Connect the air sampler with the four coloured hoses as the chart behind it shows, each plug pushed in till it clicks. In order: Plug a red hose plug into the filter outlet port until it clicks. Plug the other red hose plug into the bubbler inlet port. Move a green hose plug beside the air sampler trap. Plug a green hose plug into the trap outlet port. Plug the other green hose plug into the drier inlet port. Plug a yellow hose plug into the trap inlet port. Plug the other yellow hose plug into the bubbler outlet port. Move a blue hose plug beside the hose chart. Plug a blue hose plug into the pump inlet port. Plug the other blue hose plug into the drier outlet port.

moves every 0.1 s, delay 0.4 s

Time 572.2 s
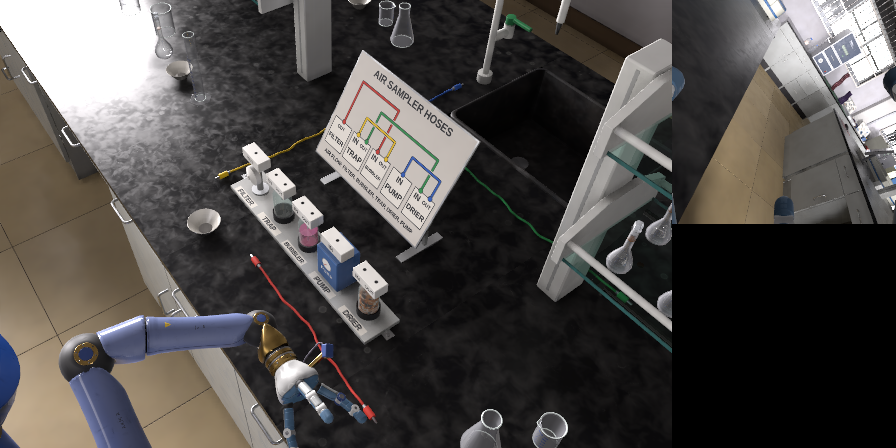C549 R495789376555507417426457447142t500418647i571541647m429541647e385768402

hold
R500498500
R500493500e500493500
R500487500e500486500
R500481500e500481500
R500476500e500478499
R500474500e500478499
R500477499e500480500
R500480500e500480500
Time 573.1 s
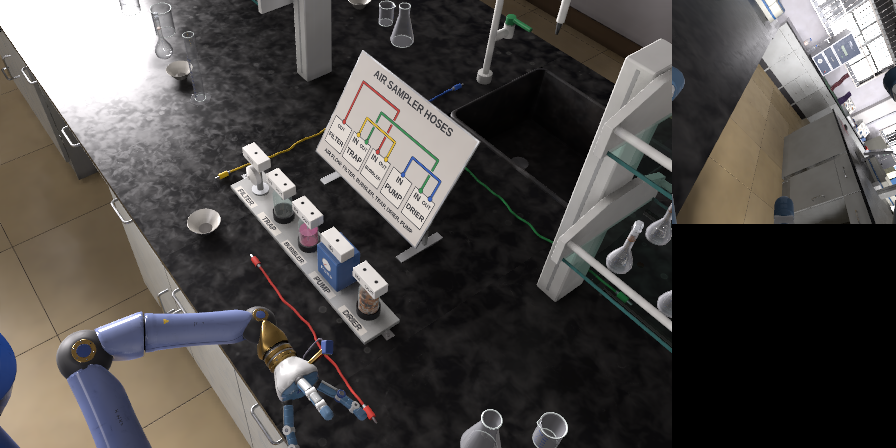C549 R495785376555507417426457448142t500418647i571541647m429541647e385765402

R500480500e500480500
R501480500e500480500
R501481499e500481501
R500480500e500480500
R500481500e500480500
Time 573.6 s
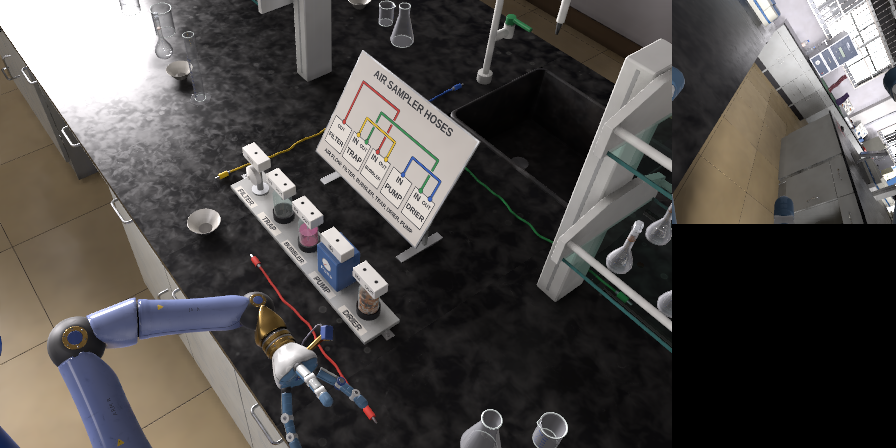C549 R495772376555507417426457447142t500418647i571541647m429541647e385754402

R500481500e500481500
R500481500e500481500
R500481500e500481500
R500481500e500481500
R500484500e500482501
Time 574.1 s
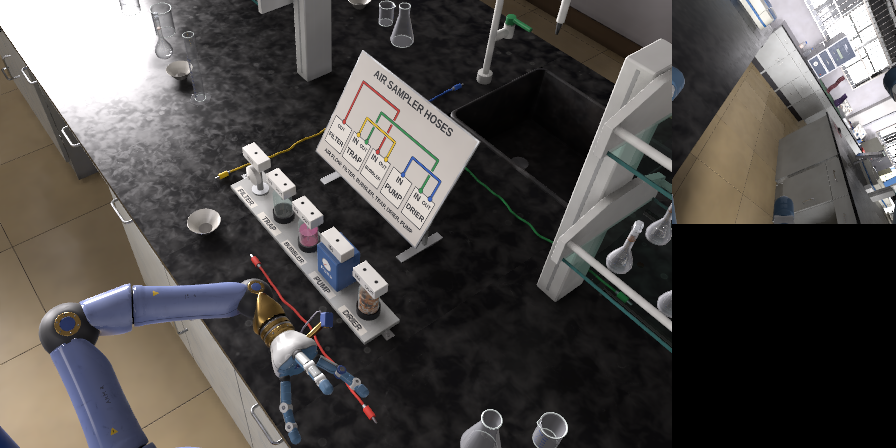C549 R495762376555507417426457447142t500418647i571541647m429541647e385743402

R500490500e500487502
hold
hold
hold
hold
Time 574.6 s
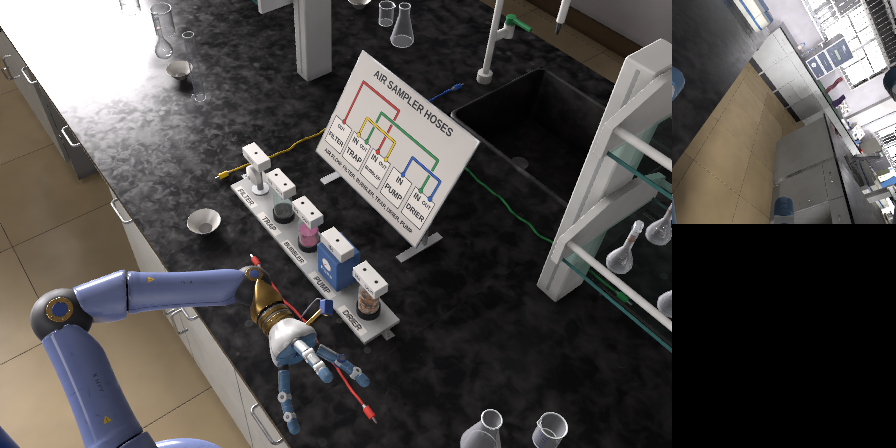C549 R495752376555507417426458447142t500418647i571541647m429541647e385732402

hold
Rt500502499i497498499m503498499
Rt500512503i486492504m514492504
Rt500522506i478487506m522487506
Rt500524505i478487504m522487504
Rt500518502i478487502m522487502
Rt500511500i478487500m522487500
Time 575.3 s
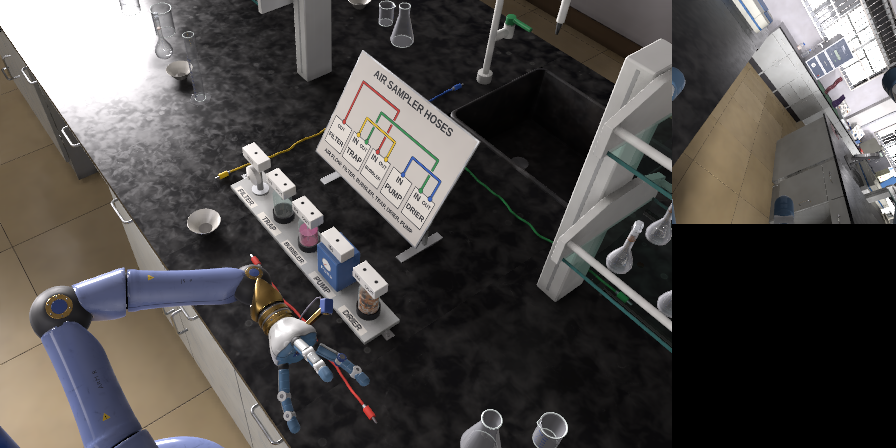C549 R495752376555507417426457447142t500420646i569540647m431540647e385731402

Rt500509499i481489499m519489499
Rt500510498i483490499m517490499
Rt500512497i484491498m516491498
Rt500512496i485491498m515491498
Ri485491497m515491497
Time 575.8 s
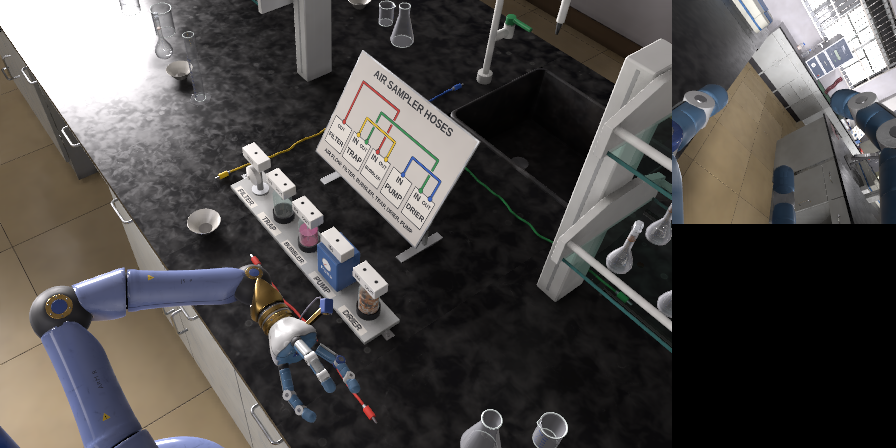C549 R495752376555507417426457448076t500447652i537521652m463521652e385731402

Ri487492497m513492497
Ri491495497m509495497
B500502500
B500505499
B500508499
